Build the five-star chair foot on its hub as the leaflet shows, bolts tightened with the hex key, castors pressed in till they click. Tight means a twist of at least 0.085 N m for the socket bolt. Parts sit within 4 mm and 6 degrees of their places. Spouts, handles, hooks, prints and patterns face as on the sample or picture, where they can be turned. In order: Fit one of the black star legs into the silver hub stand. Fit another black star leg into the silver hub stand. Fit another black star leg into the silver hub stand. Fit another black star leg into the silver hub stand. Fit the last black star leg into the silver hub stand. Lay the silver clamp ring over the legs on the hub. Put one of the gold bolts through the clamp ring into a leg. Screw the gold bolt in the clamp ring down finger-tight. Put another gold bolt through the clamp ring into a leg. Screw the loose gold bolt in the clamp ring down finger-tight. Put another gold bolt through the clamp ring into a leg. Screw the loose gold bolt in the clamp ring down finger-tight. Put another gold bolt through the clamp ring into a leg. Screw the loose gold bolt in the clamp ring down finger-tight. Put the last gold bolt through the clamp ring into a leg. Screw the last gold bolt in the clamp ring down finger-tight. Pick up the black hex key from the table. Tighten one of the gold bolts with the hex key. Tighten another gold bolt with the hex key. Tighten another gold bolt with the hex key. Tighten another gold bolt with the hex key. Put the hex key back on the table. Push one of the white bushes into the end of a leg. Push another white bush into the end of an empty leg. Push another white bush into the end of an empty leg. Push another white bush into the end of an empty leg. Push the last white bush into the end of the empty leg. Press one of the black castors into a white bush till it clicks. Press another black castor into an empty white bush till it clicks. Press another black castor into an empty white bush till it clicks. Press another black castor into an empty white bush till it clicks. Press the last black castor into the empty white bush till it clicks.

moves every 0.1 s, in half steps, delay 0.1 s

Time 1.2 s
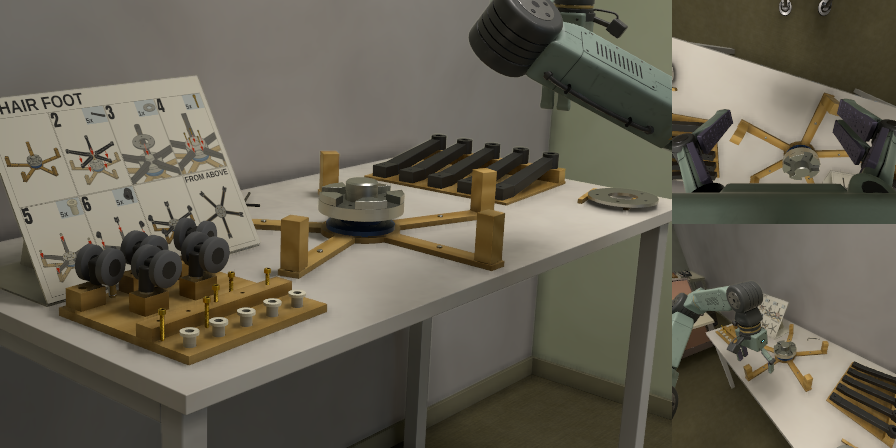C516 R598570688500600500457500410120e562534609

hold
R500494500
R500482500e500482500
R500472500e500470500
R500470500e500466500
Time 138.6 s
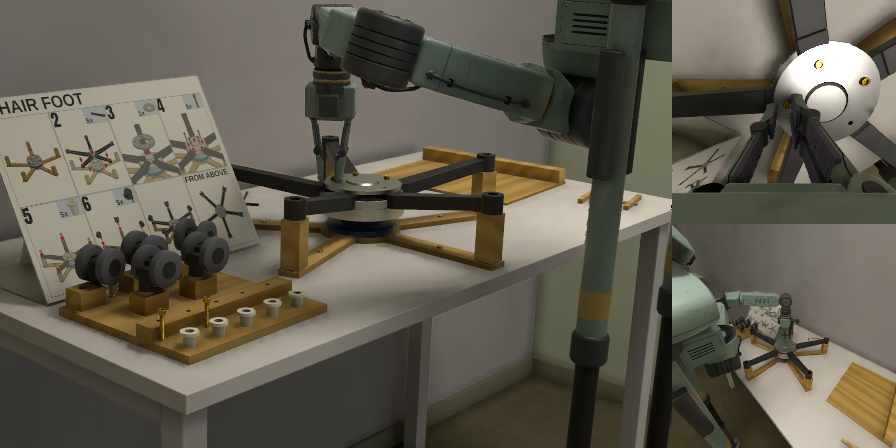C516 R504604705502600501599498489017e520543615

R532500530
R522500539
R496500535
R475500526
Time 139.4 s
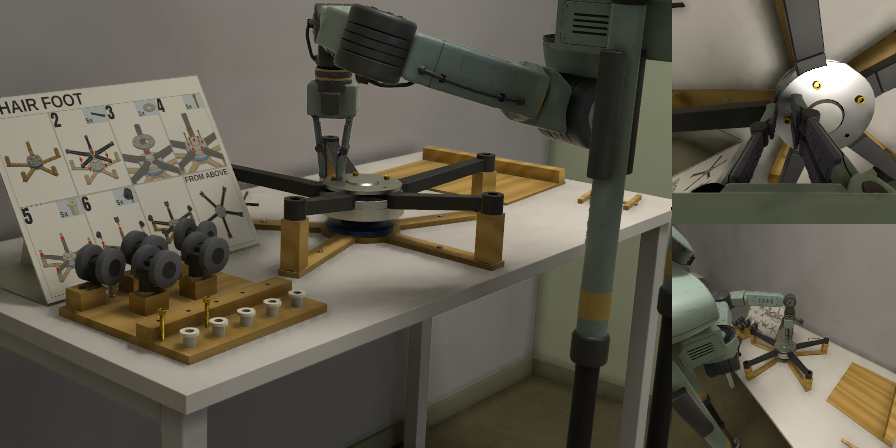C516 R505604711501600500599499489017e517542622

R485502465
R482502468
R502502479
R523502506
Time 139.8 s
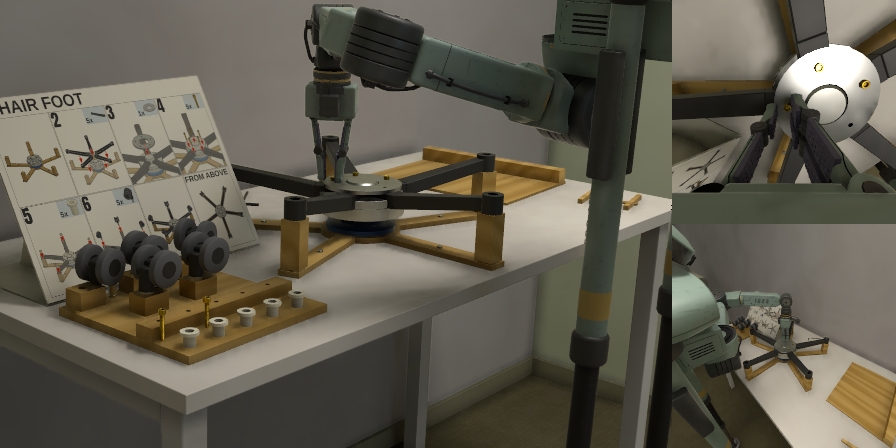C516 R504604705501600501599499489017e520543616

R532500530
R524498537
R505502530
R494502521
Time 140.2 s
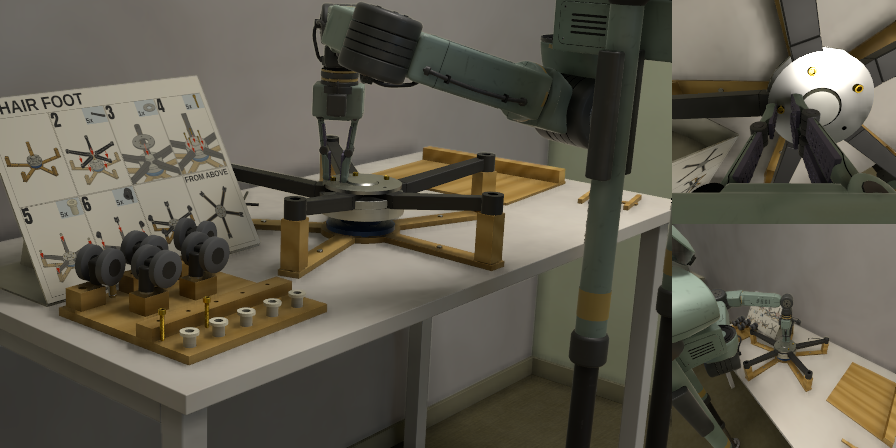C516 R506604709499600500600501490016e518541621

R491500511
hold
hold
hold
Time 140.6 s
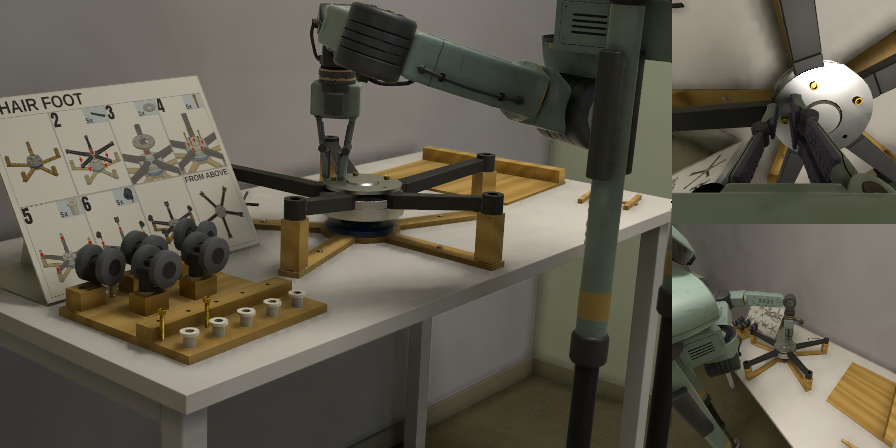C516 R506604712500600500599500490015e517541622

hold
R499488498
R498474492500500500505
R490462466500502500500
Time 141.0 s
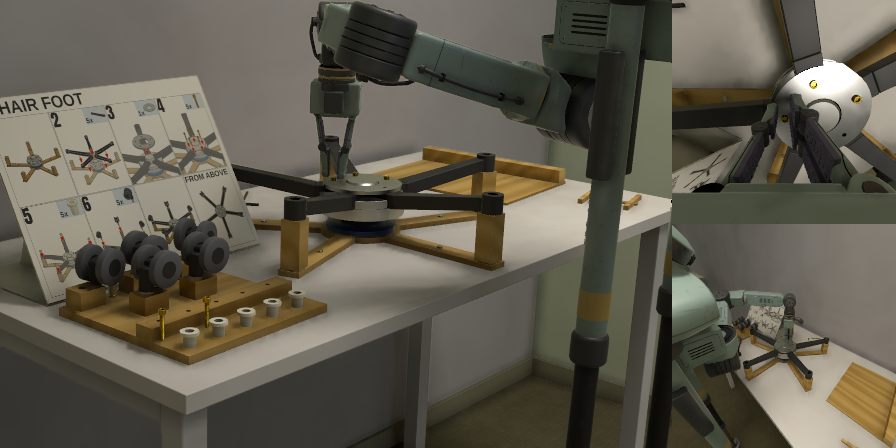C516 R505603712500600500599500490015e517541622

R480460435500504500500
R468464401500506500500
R465472383500508500500
R461478372499508498500
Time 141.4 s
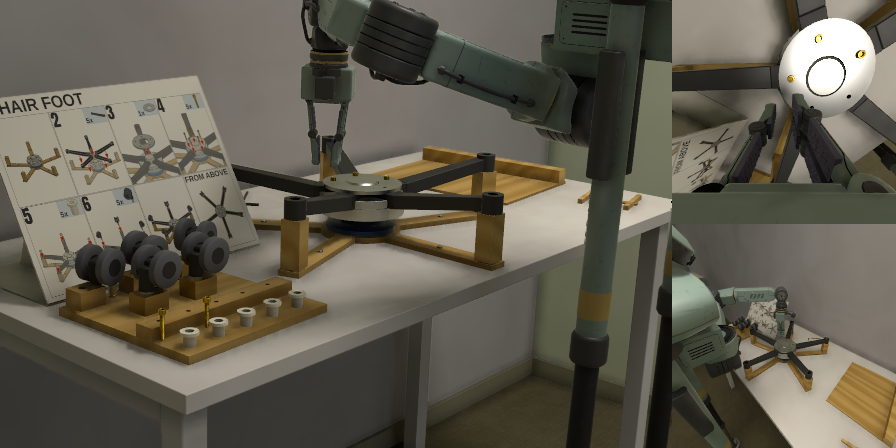C516 R501595697500600500599501486020e523539612

R462482374498510499500
R459488370498510501500
R461492372498508501500
R460498368498508501500
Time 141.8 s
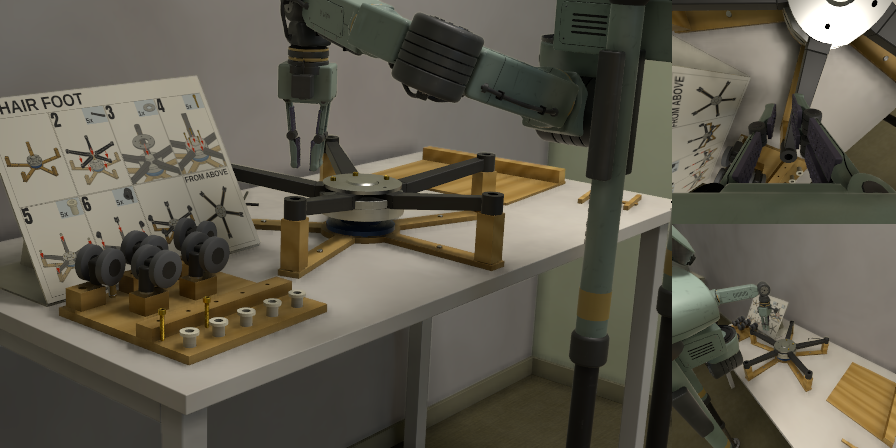C516 R493592671500600501598500480020e536542594

R461502370500508500500
R460506372500508500500e556504458
R460508372498508501500e555490467
R460510372498508501500
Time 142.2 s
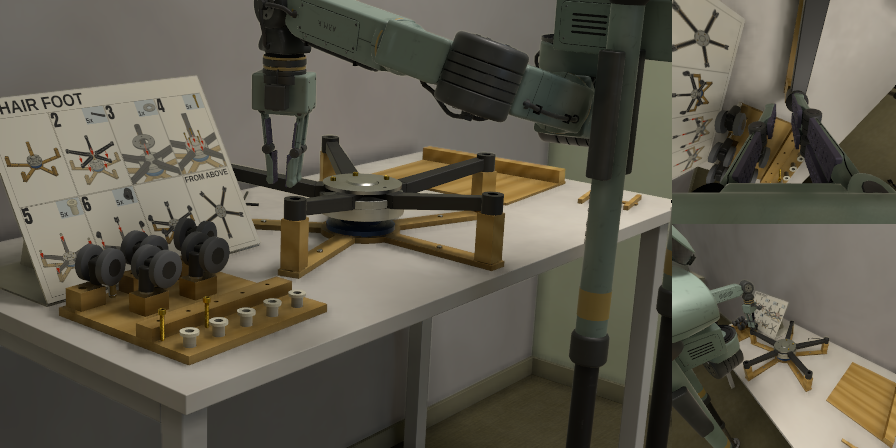C516 R485592644500600501597500474020e548547583

R462514374498508501500
R461520372498510501500
R462522374498510501500
R461528376498508501500
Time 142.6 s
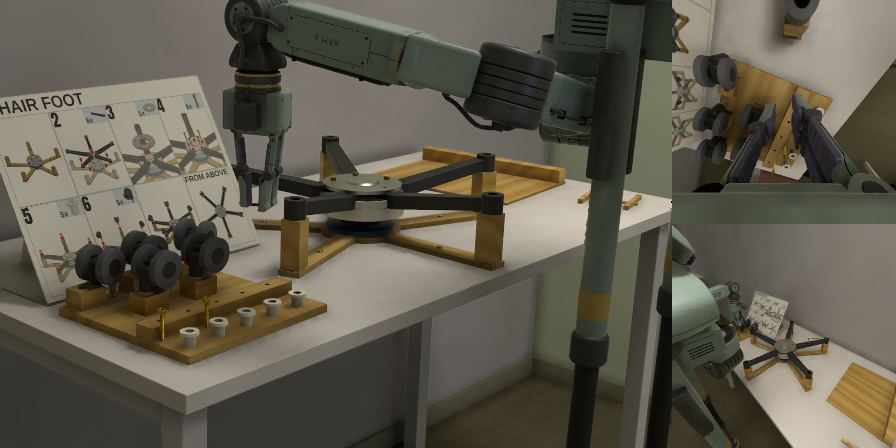C516 R477595617500600501595500468020e556548578

R460534374498508501500
R461536376498508501500
R463538384498508501500
R468542401499508502500
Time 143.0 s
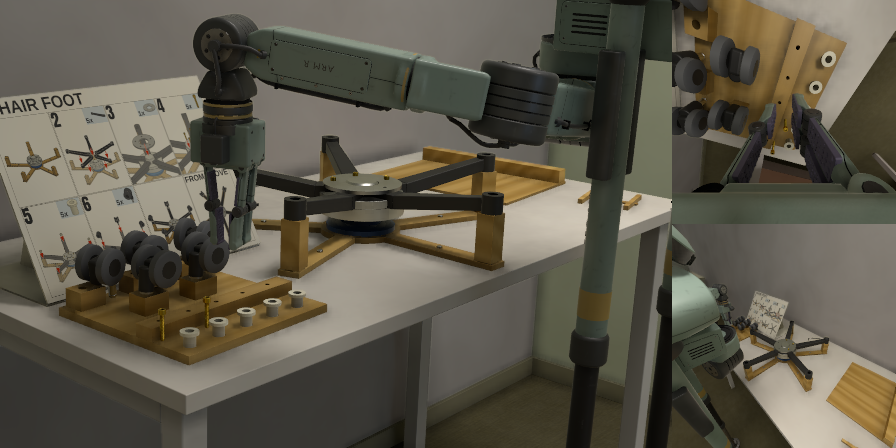C516 R469603589501600501593500462020e557554576

R475548424499506502500
R484544461
R492534486
R496518499
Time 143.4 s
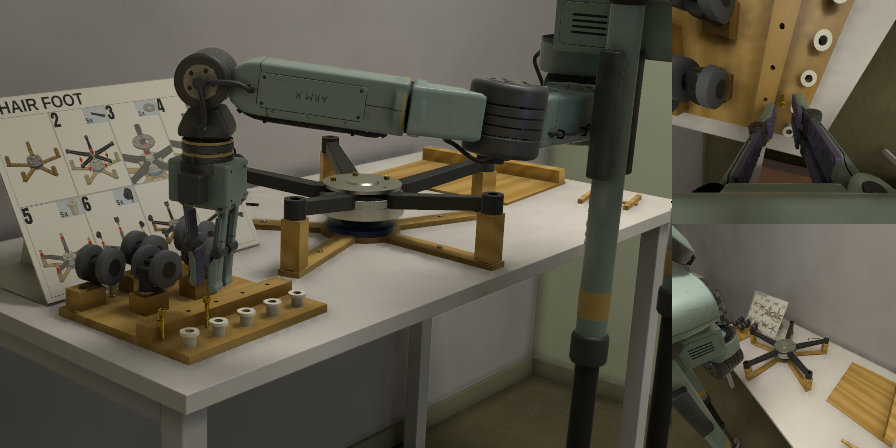C516 R465612578500600501592500460020e555559576

hold
hold
R501500502
hold
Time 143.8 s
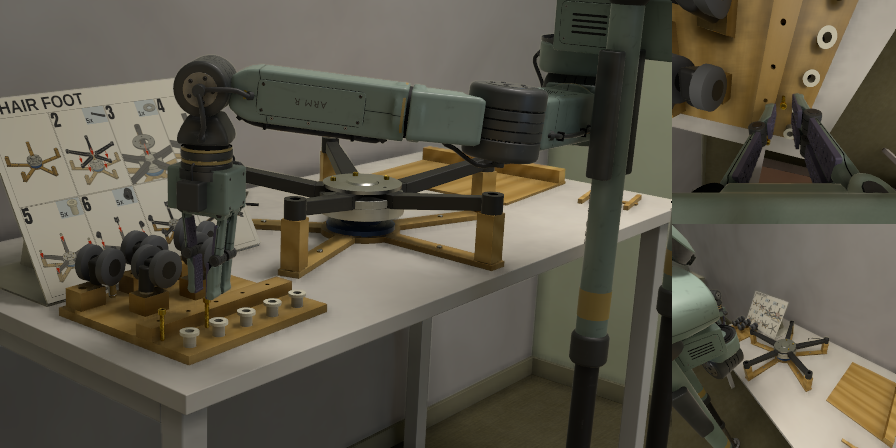C516 R465612578500600500592500460020e555559576

hold
hold
R499508502
R497514503
R497518503
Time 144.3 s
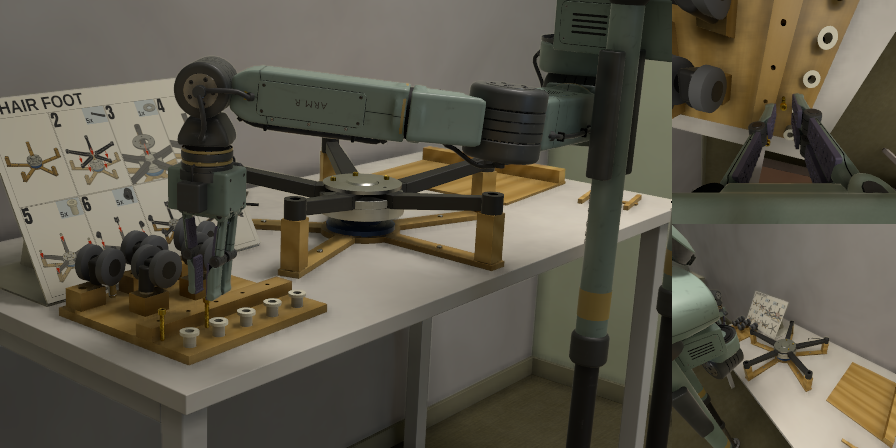C516 R465614579500600500592500460020e555560576

R498516501
R500512500
hold
hold
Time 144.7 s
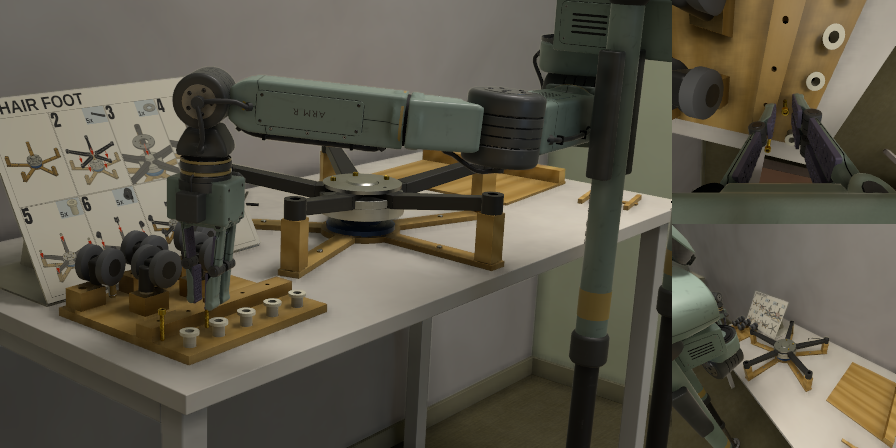C516 R465616579500600500592500460020e555561576

R500500500500500500488
hold
hold
hold
hold
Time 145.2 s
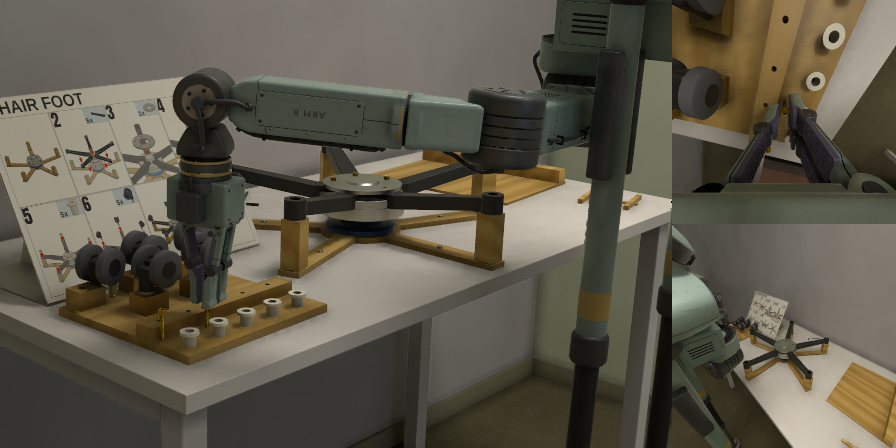C516 R465616579500600500592500460007e555561576

R502500499500500500497
hold
hold
hold
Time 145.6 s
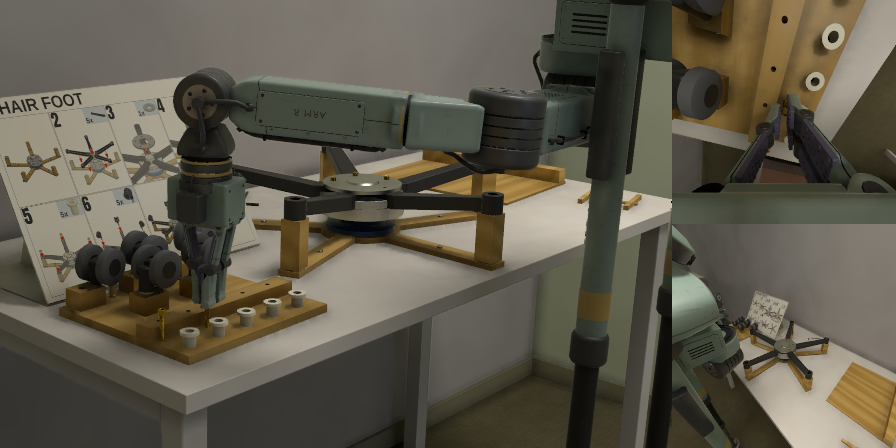C516 R465616579500600500592500460007e555561576

hold
R500486500
R501470502
R502446506
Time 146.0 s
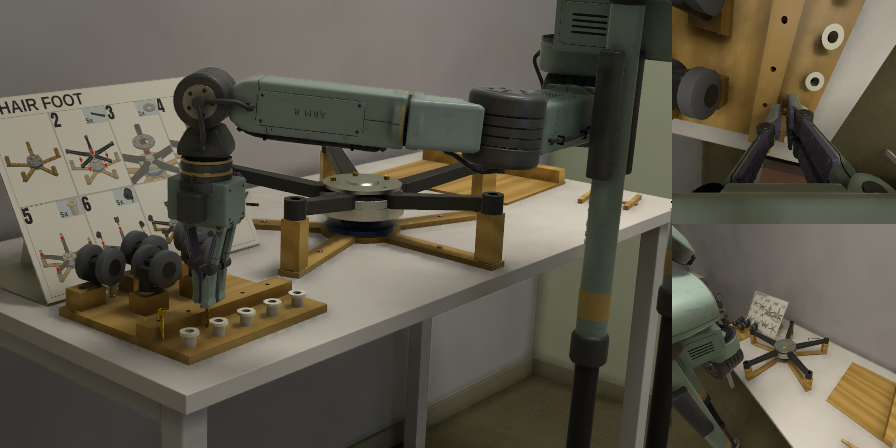C516 R465615579500600500592500460006e555561576

R507426517500502500500
R523420548500504500500
R539428576500506500500
R550436596499508498500
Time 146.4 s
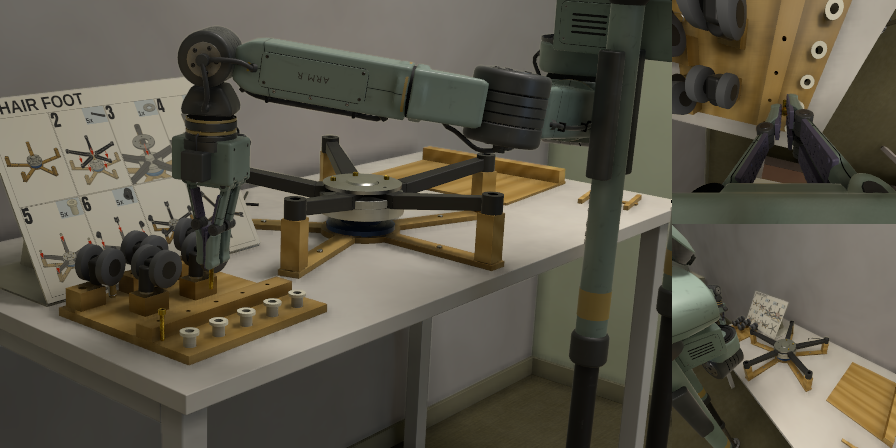C516 R467602583499600500591500459006e556554576

R553440601499508498500
R554446603502508499500
R556450609502510499500
R556458609501510498500
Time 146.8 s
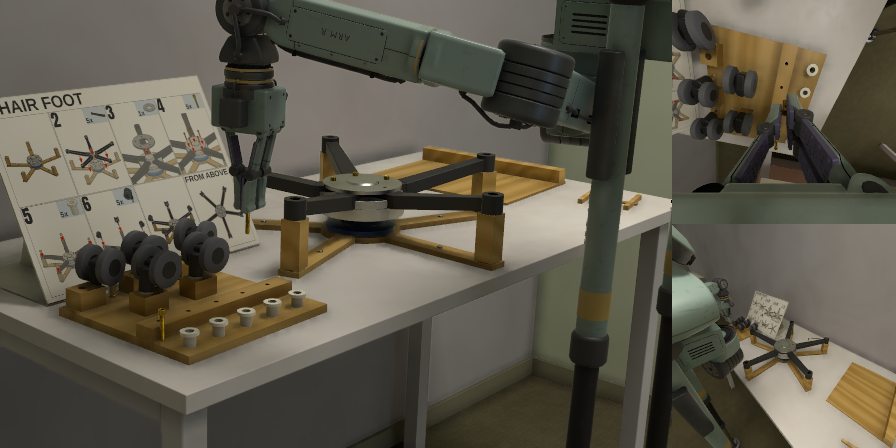C516 R479588606499600500588501453006e562545575

R557464614501508498500
R558472616502508499500
R560478616502508499500
R560484618502508499500
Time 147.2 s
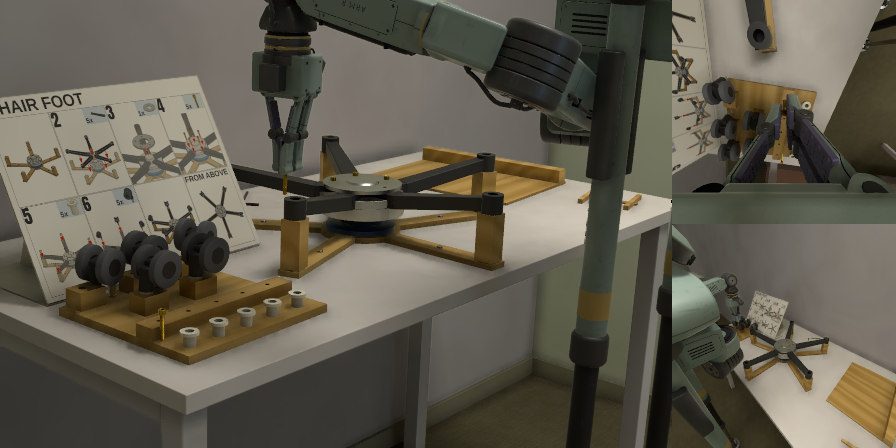C516 R489582626499600499586500449006e562541577

R560488616501508498500
R558494616501510498500
R560498618502510499500e462472532
R560508618504508499500e459472537
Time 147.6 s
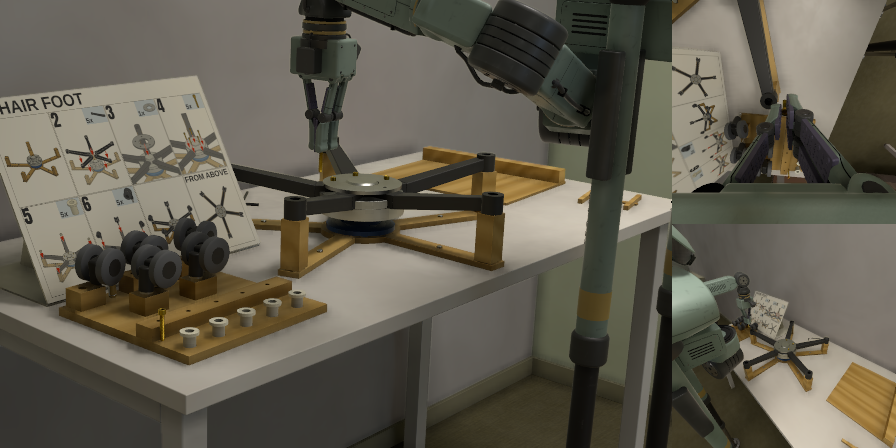C516 R503579652499600499582500443006e555535583

R561516620504508499500
R557526614502508499500e435494549
R557532612502508499500e419514556
R556538611502508499500e419512564
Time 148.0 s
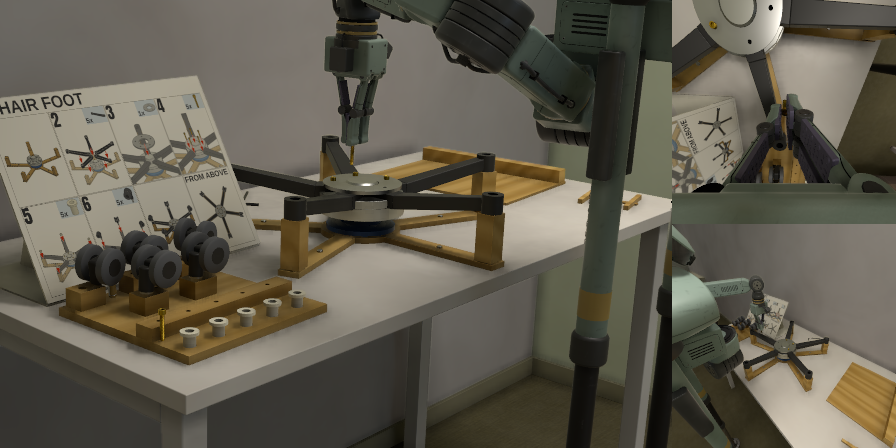C516 R513582673499600499579500439006e547532590

R553540607502508499500e419516570
R545536587502508499500e428526566
R534534565e445526554
R519530536
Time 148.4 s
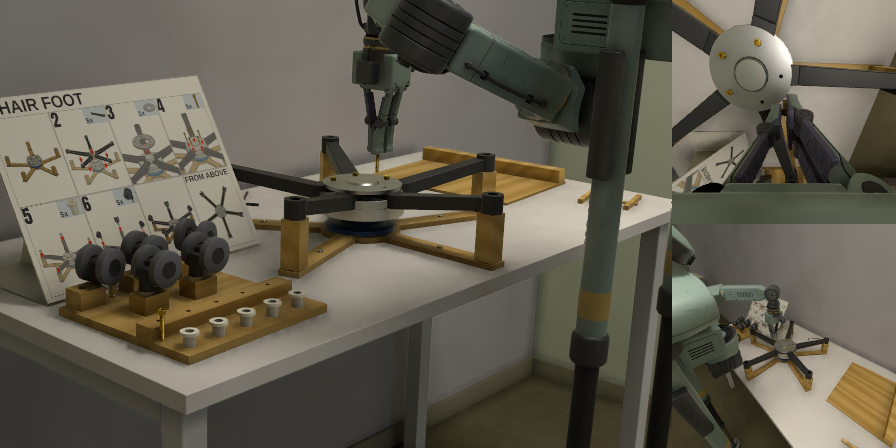C516 R524590694499600499575500434006e531535604

R509526516502502499500
R502516506
hold
hold
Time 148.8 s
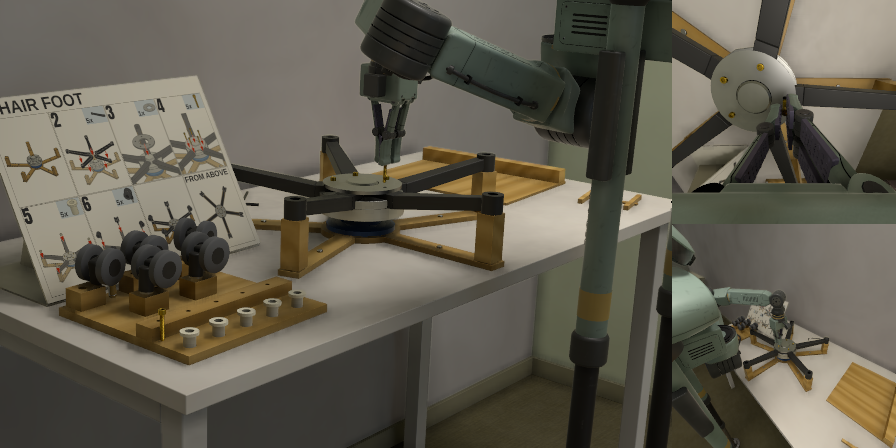C516 R527595699499600500574501433006e526537608

hold
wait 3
R500502500499500498500
R500506500499498496500
R501508502499498496500
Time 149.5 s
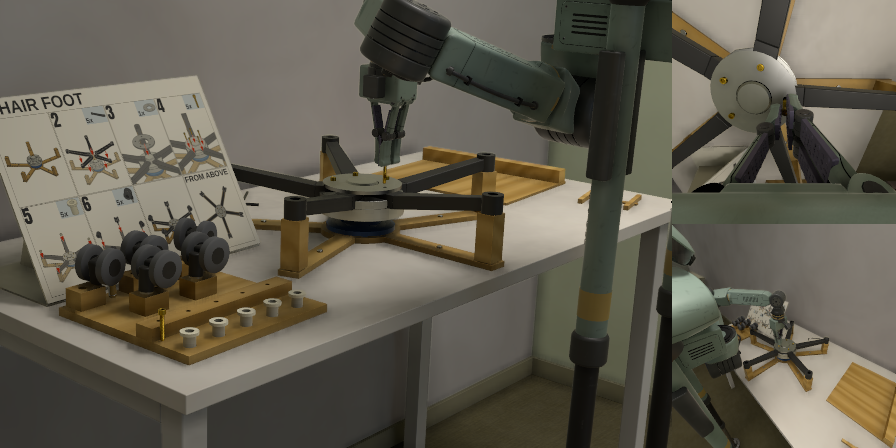C516 R527595698500600500574500433006e526538608

R501508502
R500506500
R499506498
R499506498
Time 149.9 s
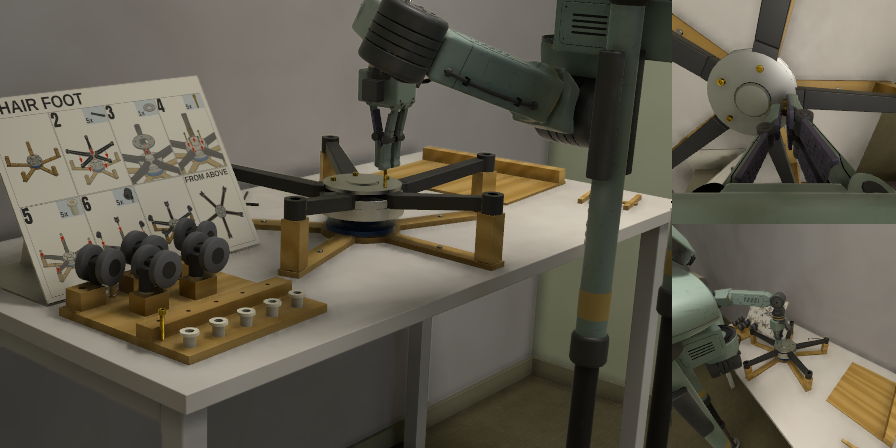C516 R527597699502600500575499434006e526538609

R500508500
R500510500
R500512500
R500512500
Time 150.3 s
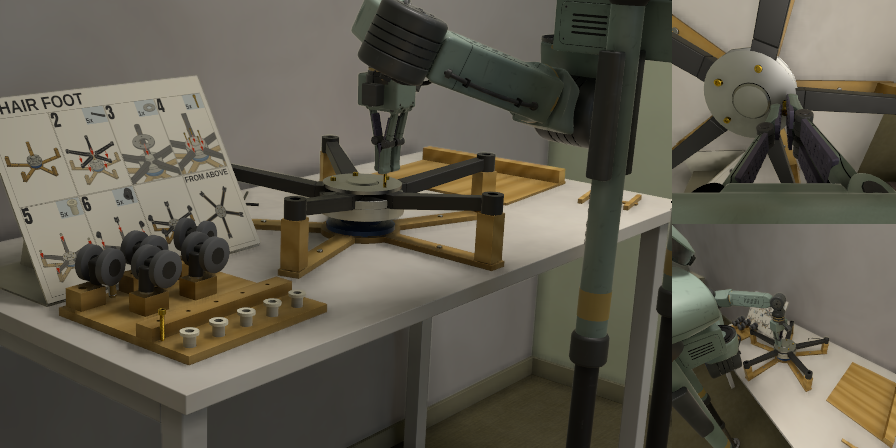C516 R527599698502600500575499434006e525539608

R500512500
R500512500
R500512500
R500512500
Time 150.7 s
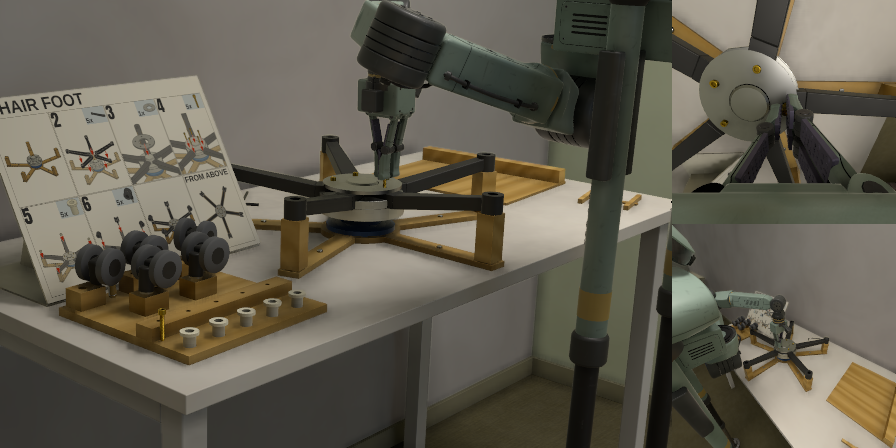C516 R527601699502600500575499434006e525540608

R500512500
R500512500
R500510500
hold
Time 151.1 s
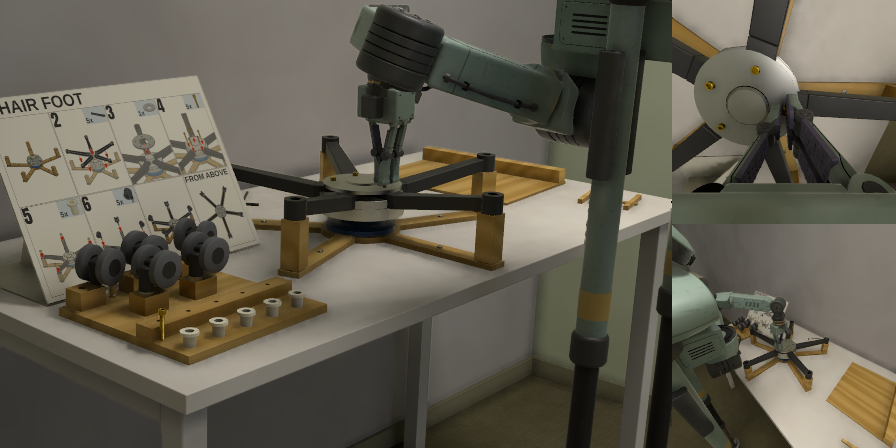C516 R527604699502600500575499434006e525541608

hold
hold
R500498500500500500509
hold
hold
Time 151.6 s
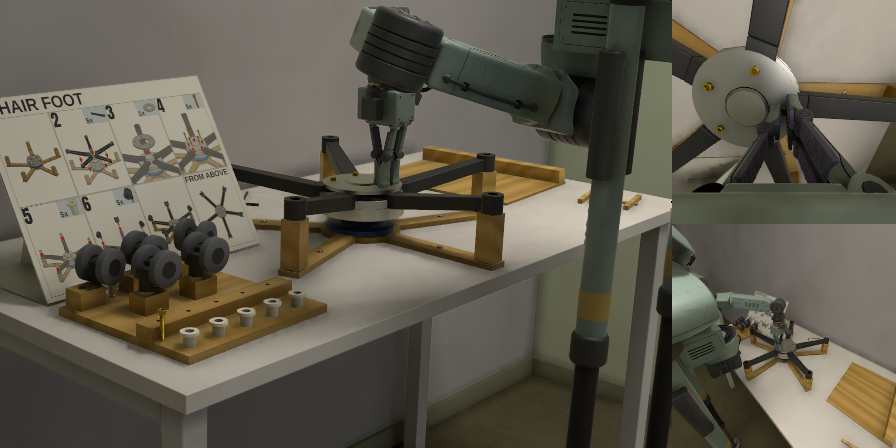C516 R527604699502600500575499434008e525541608

hold
hold
R508502506501500502500
R515504514
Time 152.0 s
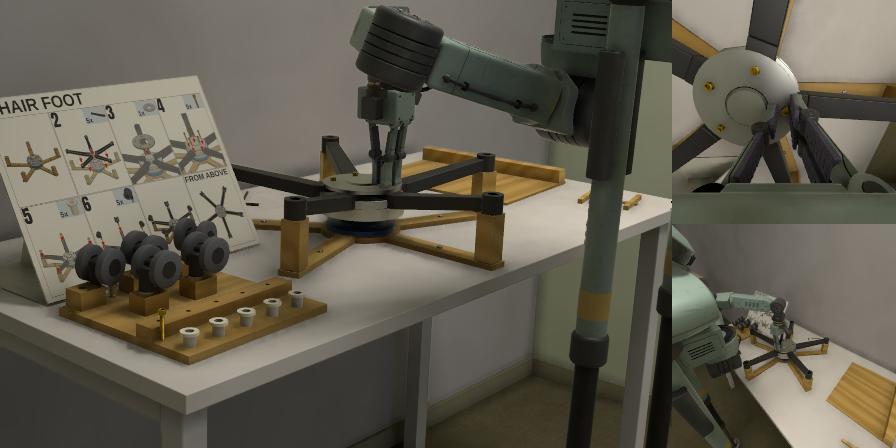C516 R527604699501600500575499434015e524541609

R511502522501500502500
R497500524
R486500510
R477500499
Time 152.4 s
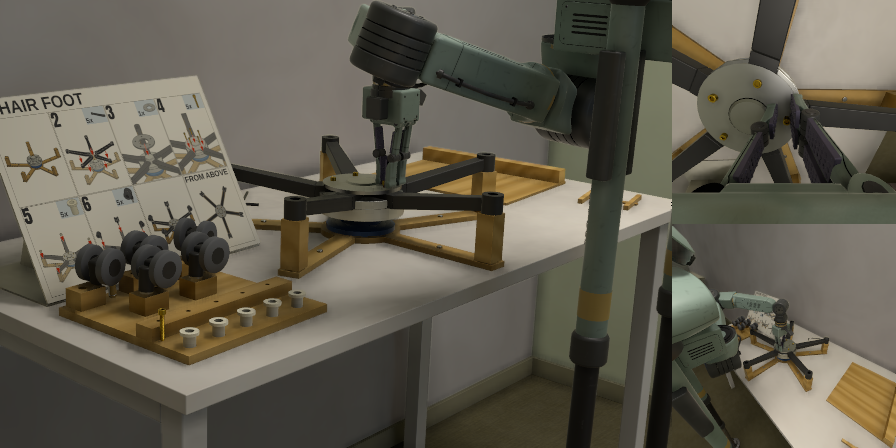C516 R528604702501600499575498434017e523540612

R475500487
R475498480
R467498481
R468500483501502504500
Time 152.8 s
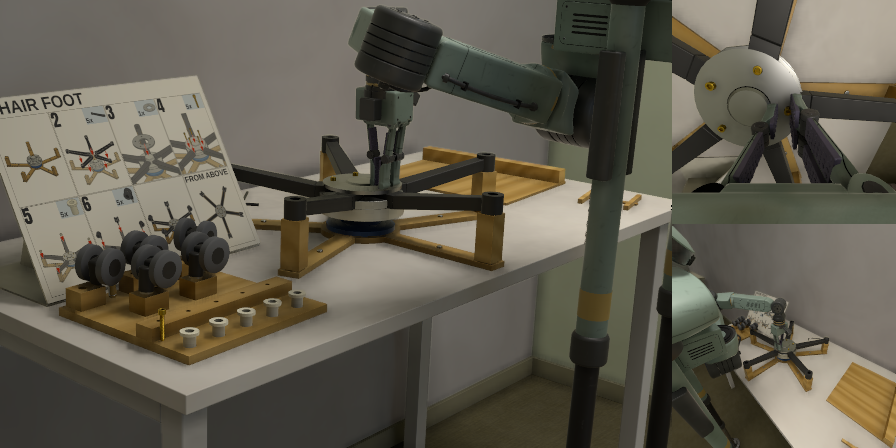C516 R526604699502600500575499434016e524542609

R487498483
R522498491
R545498505
R543500516
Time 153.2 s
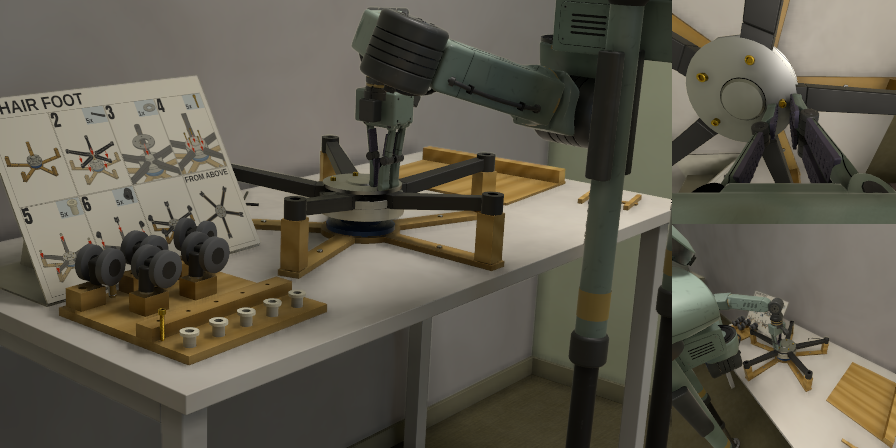C516 R526604696500600500575500434017e526542606

R522500531
R498500536
R479498521
R474500497
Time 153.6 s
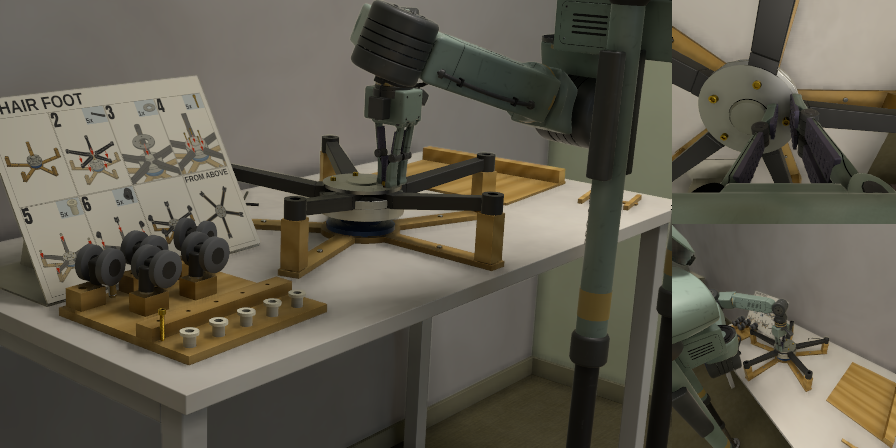C516 R529604702500600499575499434018e523540612

R472500483
R475500480
R470500482
R468500483
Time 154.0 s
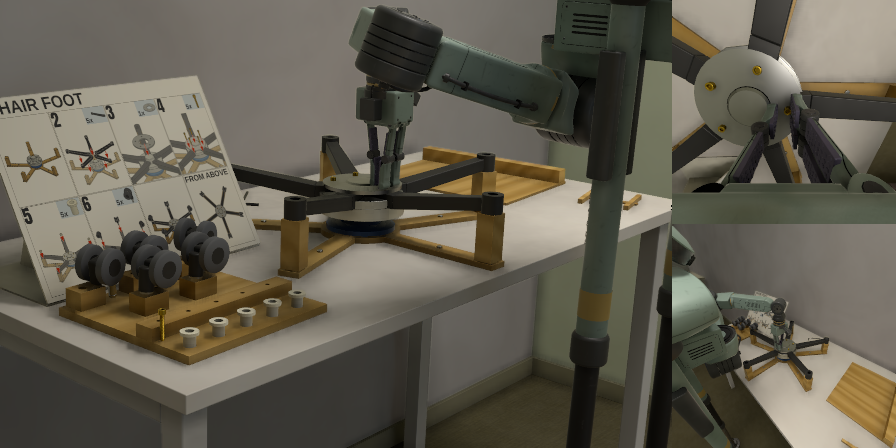C516 R526604699501600500575499434016e524541609

R489498484
R523498493
R546498507
R543500516
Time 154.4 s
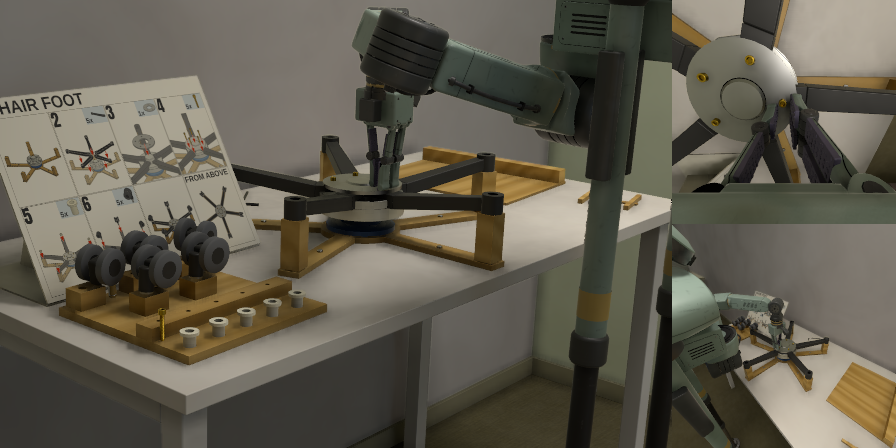C516 R526604696500600500575500434017e526542606

R521502529
R498500534
R479500519
R474502497
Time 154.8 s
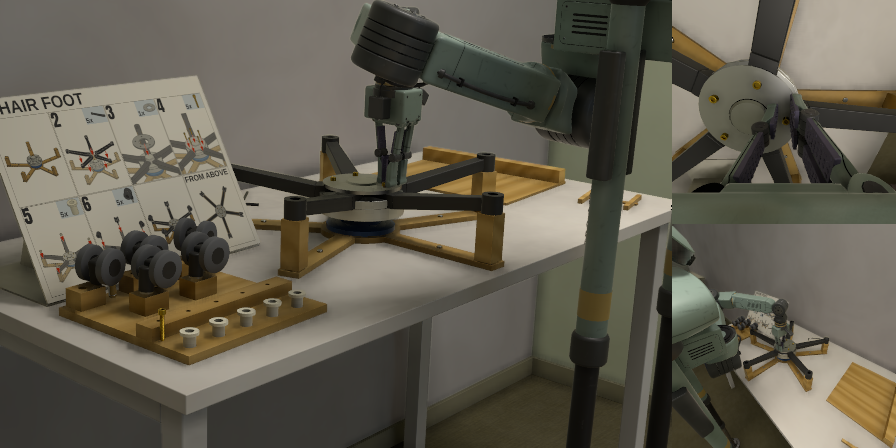C516 R529604702500600499575500434017e523540611

R475502485
R475502480
R469504480
R468504483
